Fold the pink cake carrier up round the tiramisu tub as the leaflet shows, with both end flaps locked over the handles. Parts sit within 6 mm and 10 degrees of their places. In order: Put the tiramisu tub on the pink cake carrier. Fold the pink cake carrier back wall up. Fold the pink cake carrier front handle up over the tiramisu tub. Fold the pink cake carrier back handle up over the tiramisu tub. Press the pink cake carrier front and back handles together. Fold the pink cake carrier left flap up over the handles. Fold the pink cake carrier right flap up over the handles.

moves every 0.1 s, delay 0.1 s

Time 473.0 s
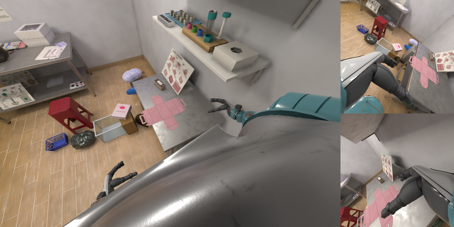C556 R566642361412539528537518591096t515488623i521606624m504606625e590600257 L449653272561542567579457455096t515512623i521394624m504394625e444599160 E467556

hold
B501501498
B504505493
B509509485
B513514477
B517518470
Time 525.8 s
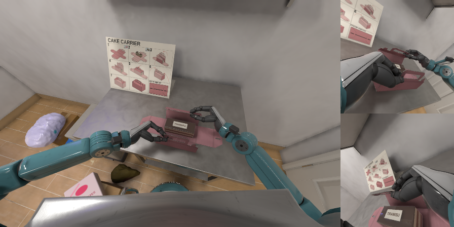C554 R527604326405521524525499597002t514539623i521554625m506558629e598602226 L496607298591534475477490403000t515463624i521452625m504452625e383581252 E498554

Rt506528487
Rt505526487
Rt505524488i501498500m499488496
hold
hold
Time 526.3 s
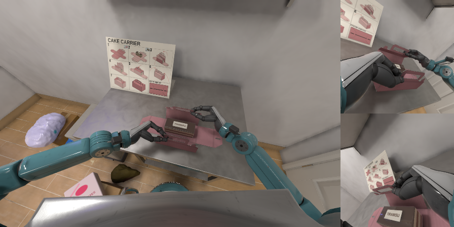C554 R527604326405521525525499597000t517546622i522557626m506561630e598602226 L496607298591534475477490403000t515463624i521452625m504452625e383581252 E498554

hold
hold
hold
R499502501489499503500 L502497507510501497500
R500502502478499506500 L503494514521501495500
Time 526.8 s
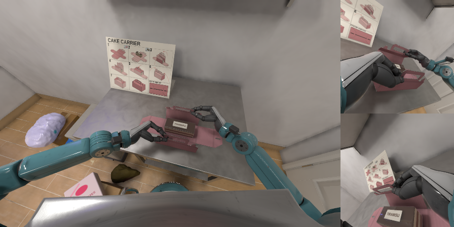C554 R527604326405521523525505597000t517546622i522558627m506561630e596603226 L496606299591534476476496403000t515463624i521452625m504452625e384581253 E498554

R500502502472499507500 L504495517528500493500
R500502503470500508500 L505496518532500492500
R500502503470500508500 L504499517534500491500t502466483i497525487m501507496
R500503503471499507500 L504502515533500491500i497526486m501504497
R500504502473499506500 L504505513531499492500
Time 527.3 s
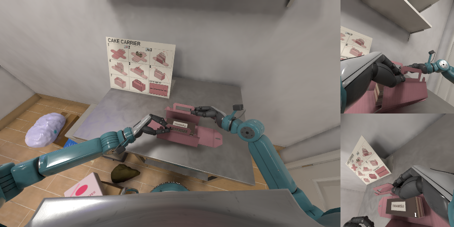C554 R527605327402517513520556580000t517547622i522558627m506559629e593605235 L498604309596528494479553417000t520462624i521450626m505457622e390586256 E498554

R500504501477500506500 L504506510527499493500t498467483i497527485m500502499
R499503500487500503500m499490497 L502505506516500496500
R499502500495499501500i499495498m499491497 L501503502506500499500
Lt497468484
R499503499
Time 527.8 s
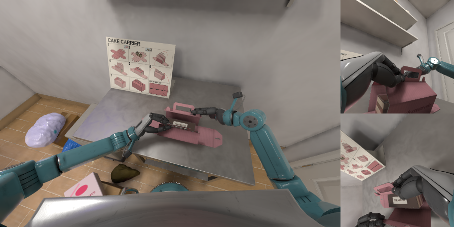C554 R527605328401514509517573567000t517546622i522558626m506558629e594604241 L499606312597523501484573434000t520461624i521449626m504456623e395590258 E498554

L501501501
hold
Rt500501499i499495499m498499497 Lt496468484i496528484
Rt501483502i499493498m497498497
Rt505474504
Rt510463504
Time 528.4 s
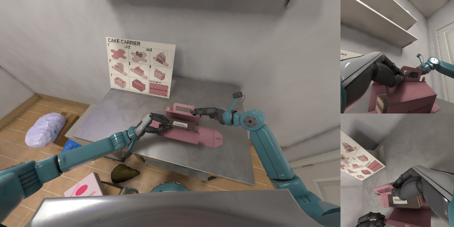C554 R527605327401514509517573567004t516536624i521553625m504557627e594605241 L499606312597523501484573434000t519462624i522449626m504456623e395590258 E498554

Rt510462500m499500499
Rt509463494m499500499
Rt497468491m499500498 Lt495468484
Rt491489497
Rt490504501
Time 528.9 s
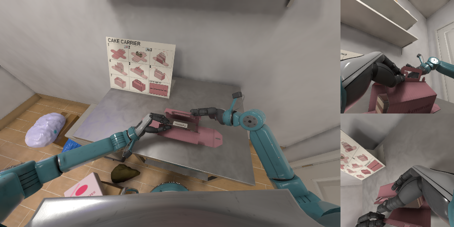C554 R527605327401514509516573566055t525482621i521552624m503552623e594605241 L499606312597523501484573434000t519462624i522449626m504456623e395590257 E498554

Rt494510503
Rt497507502
hold
Rt499502501 Lt494468483m501503498
Lt496494498i498512495m499490504
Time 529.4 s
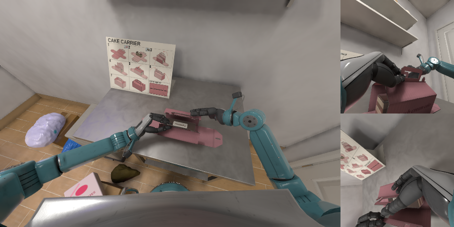C554 R527605327401514509516573566046t516490624i521552624m503552623e594605241 L499606312597523501484573434000t518462624i522450626m504455623e395590257 E498554

Lt497506502i500492502m499490502
Lt496507502i500491502m499489503
Lt495506501i501482503m499482506
Lt494504500i500481502m499482505
Lt494501500i499481502m499481505
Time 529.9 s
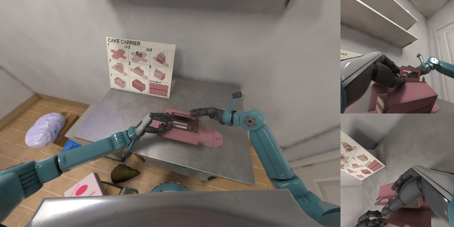C554 R527605327401514509516573566045t516491624i521552624m503552623e594605241 L499606312597523501484573434017t517467626i522435629m503436630e395590258 E498554

Lt496497499i498481500m499483502
Lt497492498i499481498m499483501
Lt498489497i502485498m499486499
Lt499489496i504485497m499486498
Lt500492497i504487497m499487498
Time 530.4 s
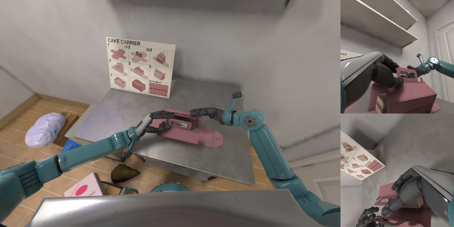C554 R527605327401514509516573566045t516491624i521552624m503552623e594605241 L499606312597523501484573434036t513460624i521409628m502410632e395590258 E498554

Lt500498499i502492498m499486497
Lt500505501m500488497
Lt500509502
R501502500502499501500 L501500500499498499500t500511502
R501501499510494503500 L502501500494489497500t500509501
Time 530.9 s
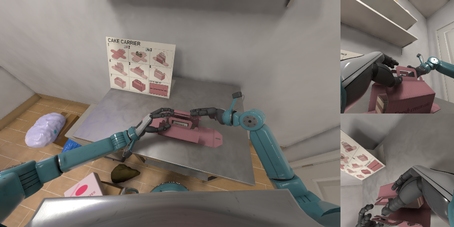C554 R527605327401514509516573567045t516492624i521552624m503552623e594605241 L499606312597523502484573434050t514461623i524400626m501392629e395591257 E498554

R501500498518489506500 L503501500489480496500t501505500
R500499496520487507500m499502501 L503501503486478496500t501499499
R499499494519487506500 L503502508486481497500t502491497
R499501493516491503500 L503504511488486499500t503484495
R498503492514497500500 L503505510491492500500t504480494
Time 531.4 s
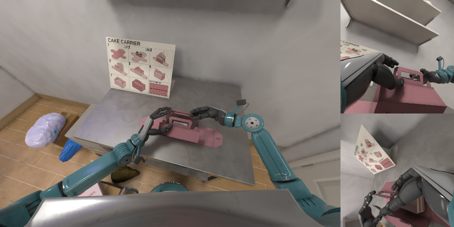C554 R527604324401505491495550586047t516491624i521551624m502554624e595604238 L500606315594520528512557419052t516462622i524400626m501391628e408605233 E498554

R497505492513502496500 L502505509493497500500t503482494
R497507492513506494500 L501507508493500500500t501491498
R498508492514509493500 L501508507492502500500t499503503
R498508492515511493500 L501509506491503500500t496518507
R497509492516512493500 L501510505490505500500t494523507
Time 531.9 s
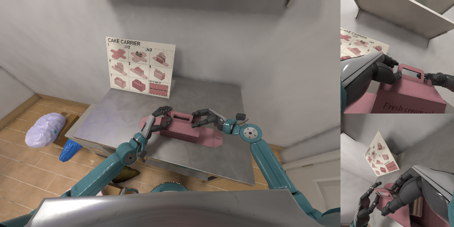C554 R526608321401517505509523597047t516491624i521552624m502554624e591606225 L501610320593525525513543410040t520451620i524400626m501391628e412607233 E498554

R498509492515511494500 L501509505490506499500t494521505
R498507493513510495500 L501507505490507498500t494519503
R499506494510508497500 L502506504492507498500t493515501
R499504496506504498500m499499499 L502505503495504499500t494506499
Rm499498498 Lt495496498
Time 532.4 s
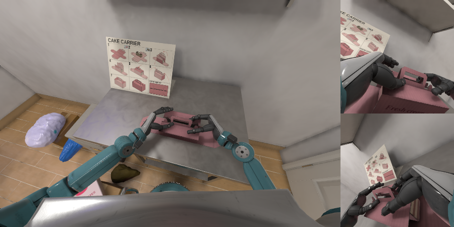C554 R525611318405521524524501597047t516491624i521552624m502556625e585606214 L501612321596525512504529404062t517473625i524400626m501391628e405602244 E498554

Lt495491498
Rm500498498 Lt495492498
Rm500499498
hold
Rt499506500i499500500m502498500
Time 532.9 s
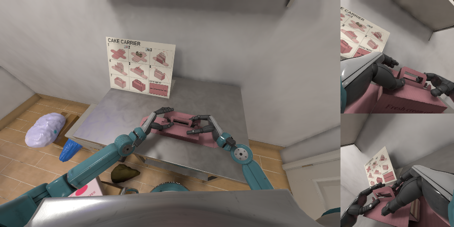C554 R525611318405521524525499597048t516492624i521553625m501556623e585606214 L502613321596525511504528404057t517468623i524400626m501391628e405602244 E498554

Rt498513501i500501500m503498502
Rt498528502
Rt498531501i500498499
Rt500529499i500493497m501488492
Rt503527497i500492496m501484491
Rt504525494i500491495m501486492
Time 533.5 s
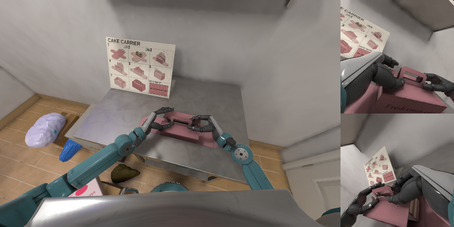C554 R525611318405522524525500597009t514527626i521551624m504552623e585606214 L502613321596525511504528404055t517466623i524400626m501391628e405602244 E498554

Rt504529491i499492495
Rt503529490i499492495m501494496 Lt495499499
Rt501529489i498490494 Lt495498499
Ri498486492 Lt495497498
Rt500528489i499485492 Lt495497498
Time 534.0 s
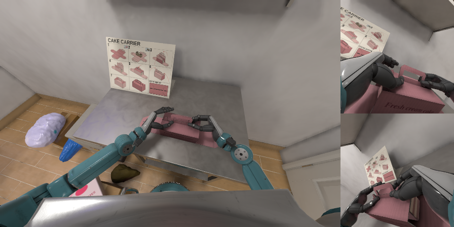C554 R525611318405521524524500597000t515535625i520551622m504546619e585606214 L502613322596525511504528404051t518461621i524400626m501391628e406603244 E498554

Rt500528488 Lt495497498
Lt495497498
Lt496497498
Lt496496498
L499501500t496496498
L496499500t496496498
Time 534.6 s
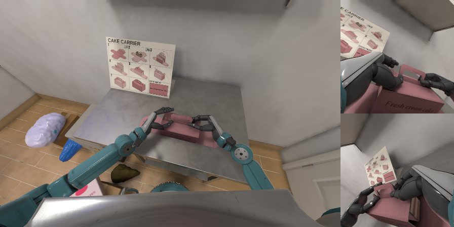C554 R525611318405521524524499597000t514536625i518551622m503546620e585606214 L502613321596525511504528404047t518458619i524400626m501391628e406603243 E498554

L492495500t496496498
L484490500t497497498
L476486501501501500500t499498498
L470487503504503501500i499494498m501499498
L467491506508505502500i498491497m502498498
